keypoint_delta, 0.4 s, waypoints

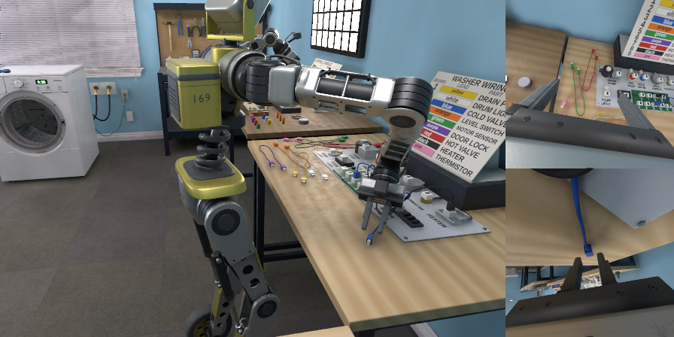R 305 478 762, -36 67 -65, 88 0 -48, 28. L 219 201 1488, 71 70 6, 9 0 -100, 110. Base. Camera 515, 0 39 92, 100 0 0

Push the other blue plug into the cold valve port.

R494520493504500498504500499 L500500500 B500500500
